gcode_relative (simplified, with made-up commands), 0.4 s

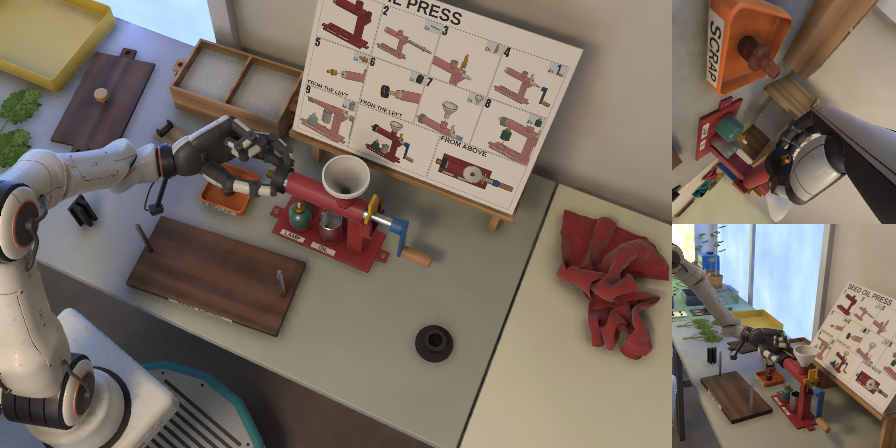R 599 -17 157, 23 -97 -1, 95 23 -19, 46, tips 20 31 177, 34 99 178, 8 99 178, -14 61 79, -31 60 72. Base. Camera 127 -540 1307, 36 29 -89, 62 -78 0

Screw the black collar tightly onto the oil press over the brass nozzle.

G91 G1 X0.4 Y0.2 Z-0.6 A-5.2 B22.8 C-1.0 S56.1
M100 (thumb) 0.6 -7.5 0.2
M100 (index) 0.1 6.1 0.2
M100 (middle) -0.1 6.4 0.4
M100 (ring) 0.1 -0.5 2.1
M100 (little) -0.6 -1.0 2.1
